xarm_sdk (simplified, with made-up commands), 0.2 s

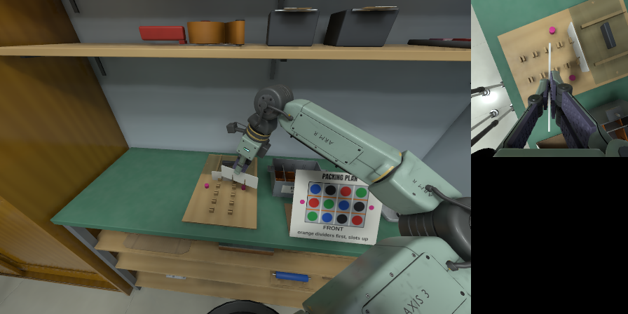R 649 42 174, 12 32 -94, 93 -36 -1, 2. Base. Camera 243 9 526, 80 9 -60, 11 -99 0
arm.set_servo_cartesian([649.5, 41.5, 174.0, -179.5, -19.9, 68.6])
arm.set_gripper_position(14)
base.move(0.0, 0.0, 0.0)

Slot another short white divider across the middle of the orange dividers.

arm.set_servo_cartesian([673.2, 12.8, 173.6, -179.9, -20.1, 58.8])
arm.set_gripper_position(0)
